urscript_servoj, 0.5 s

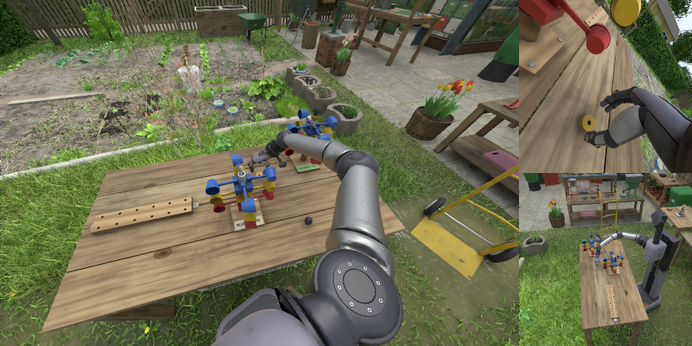R joints 84 63 74 67 -47 -49 -67, 549 -324 50, 0 1 -100, 63 78 1, 48, tips 13 9 105, 20 70 105, 5 70 105, -8 34 55. Torso joints 756. Base. Head -33 50. Camera 116 -45 645, 54 -35 -77, -54 -84 0
servoj([1.4670, 1.0970, 1.2960, 1.1696, -0.8275, -0.8497, -1.1674])
rq_move(104)
set_thumb([0.013, 0.009, 0.105])
set_index([0.020, 0.070, 0.105])
set_middle([0.005, 0.070, 0.105])
set_ring([-0.008, 0.034, 0.055])
set_torso([0.756])
set_base([0.000, 0.000, 0.0000])
set_head([-0.5757, 0.8714])

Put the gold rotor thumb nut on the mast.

servoj([1.4287, 1.0705, 1.2968, 1.1325, -0.8063, -0.8334, -1.2204])
rq_move(116)
set_thumb([0.013, 0.012, 0.105])
set_index([0.020, 0.066, 0.105])
set_middle([0.005, 0.067, 0.105])
set_head([-0.5734, 0.8709])
